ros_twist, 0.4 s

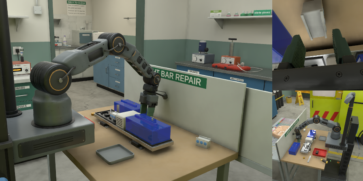R 597 116 65, -15 1 -99, -2 -100 0, 50. Base. Camera -241 -951 513, 57 79 -23, 81 -58 2

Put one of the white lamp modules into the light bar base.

twist: {linear: {x: 0.022, y: 0.000, z: -0.064}, angular: {x: 0.00, y: 0.00, z: 0.03}}
gripper: {position: 0.050}
cmd_vel: {linear: {x: 0.000, y: 0.000}, angular: {z: 0.000}}
